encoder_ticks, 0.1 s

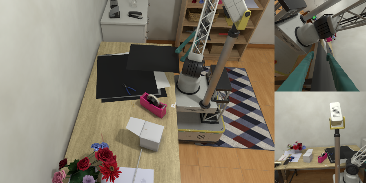R joints 108 33 138 19 80 -62, 136 -220 30, 58 75 -33, 51 -2 86, 80. Torso joints 211. Camera 415 1228 1206, 5 -65 -76, -100 -7 0
3272,2420,3619,2270,2956,1341,80,211

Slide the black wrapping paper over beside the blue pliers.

3239,2433,3629,2294,2922,1342,80,211
